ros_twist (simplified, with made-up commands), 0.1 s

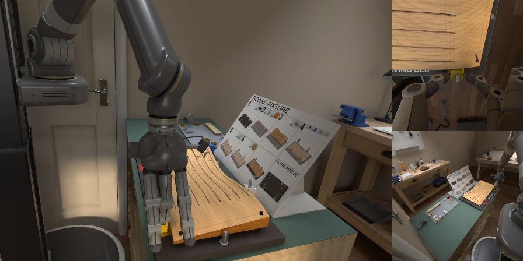R 242 -592 79, -2 -8 -100, -20 -98 8, 36, tips 0 -31 176, 30 120 161, 0 29 179, -30 124 158. Base. Camera 71 -995 407, 49 81 -32, 87 -49 9

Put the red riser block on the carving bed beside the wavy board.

twist: {linear: {x: 0.014, y: 0.027, z: 0.121}, angular: {x: 0.00, y: -0.06, z: 0.39}}
gripper: {position: 0.038}
thumb: {thumb_x: 0.000, thumb_y: 0.000, thumb_z: 0.000}
index: {index_x: 0.000, index_y: 0.013, index_z: -0.005}
middle: {middle_x: 0.000, middle_y: 0.000, middle_z: 0.000}
ring: {ring_x: 0.000, ring_y: 0.000, ring_z: 0.000}
cmd_vel: {linear: {x: 0.000, y: 0.000}, angular: {z: 0.00}}
